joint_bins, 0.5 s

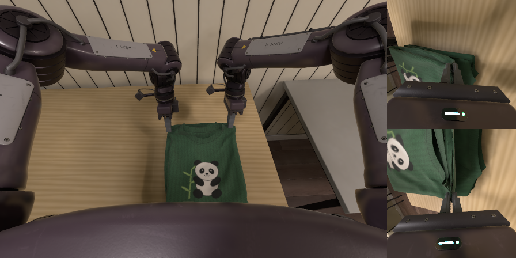R joints 102 13 -133 71 -71 43 -130, 487 -149 119, -40 -1 -92, 92 3 -40, 5. L joints 101 10 -128 73 -70 41 60, 471 97 116, -40 -2 -92, 91 3 -40, 5. Torso joints 770. Base. Head 0 58. Camera 127 0 666, 53 0 -85, 0 -100 0

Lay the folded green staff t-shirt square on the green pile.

126 126 126 124 128 130 126 5 126 125 126 123 127 131 125 8 128 128 128 128 128 128
